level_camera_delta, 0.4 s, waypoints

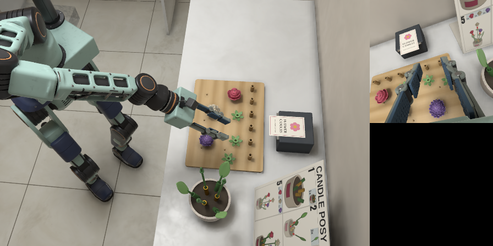R 41 973 520, 76 64 -10, -16 4 -99, 42. Camera 1162, -6 87 48, 100 7 0

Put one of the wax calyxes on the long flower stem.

R521573538496485501500
